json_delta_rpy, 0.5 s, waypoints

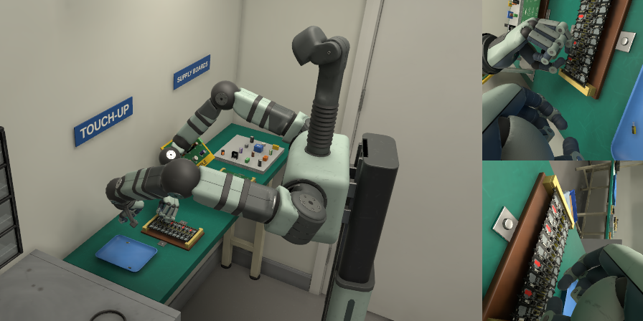R 497 -53 36, 35 40 -85, -71 71 4, 4, tips 15 28 91, 15 52 92, 5 36 62, -8 34 55. L 578 27 76, 39 -10 -92, 39 92 6, 4, tips 14 -27 91, 15 -52 92, 5 -36 62, -8 -34 55. Base. Camera 89 1257 1049, 11 -86 -49, -98 -18 8

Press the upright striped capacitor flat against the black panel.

{"right": {"position": {"x": 0.5, "y": -1.2, "z": -1.7}, "rotation": {"roll": -6.2, "pitch": 7.9, "yaw": -19.1}, "thumb": {"thumb_x": 0.1, "thumb_y": -0.1, "thumb_z": -0.1}, "index": {"index_x": 0.0, "index_y": 0.1, "index_z": 0.0}, "middle": {"middle_x": 0.0, "middle_y": 0.0, "middle_z": -0.1}, "ring": {"ring_x": 0.0, "ring_y": 0.0, "ring_z": -0.1}}, "left": {"position": {"x": -0.2, "y": 0.0, "z": 0.1}, "thumb": {"thumb_x": 0.0, "thumb_y": 0.1, "thumb_z": 0.0}, "index": {"index_x": -0.2, "index_y": 0.7, "index_z": -0.1}, "middle": {"middle_x": 0.0, "middle_y": -0.2, "middle_z": -0.5}, "ring": {"ring_x": 0.0, "ring_y": 0.1, "ring_z": -0.7}}, "base": {"forward": -0.1, "left": 0.0, "turn_left": 0.0}}
